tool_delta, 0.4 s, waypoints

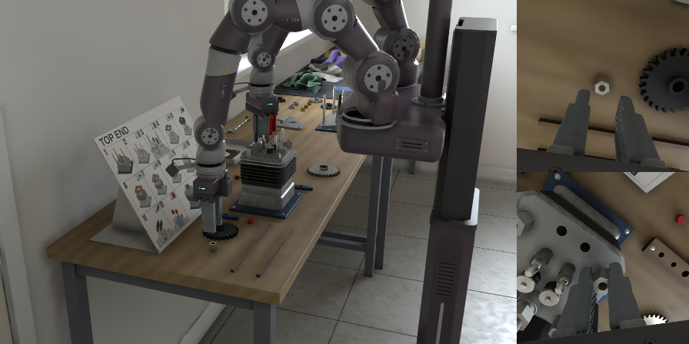R 9 522 1597, 0 100 0, -47 0 88, 16. L -104 622 1269, 1 100 1, 31 -1 95, 28. Base. Camera 694, 0 36 93, 100 0 0

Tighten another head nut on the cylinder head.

R499500500500500504484 L500499505501501474500 B500500500
